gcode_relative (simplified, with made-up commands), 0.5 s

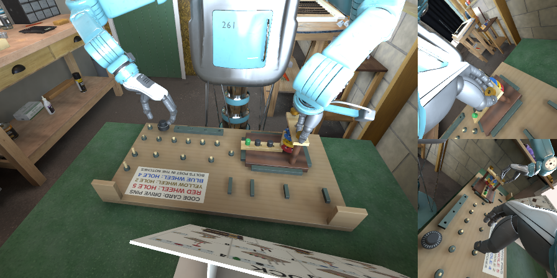R 436 -222 940, 0 0 -100, 18 98 0, 52, tips 15 13 124, 24 80 125, 7 80 125. L 484 178 948, 1 0 -100, 97 -22 1, 20, tips 16 -29 124, 24 -63 125, 6 -66 125. Base. Camera 925 5 1306, -74 -12 -66, -14 99 -3

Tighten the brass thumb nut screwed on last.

T1 G91 G1 X0.0 Y0.0 Z0.0 A0.0 B0.0 C0.0 S52.3
T2 G91 G1 X0.6 Y0.3 Z0.0 A-0.4 B0.0 C55.3 S27.2
T2 M100 (thumb) 0.6 3.3 0.3
T2 M100 (index) -0.4 -3.4 0.5
T2 M100 (middle) 0.1 -2.7 -0.6
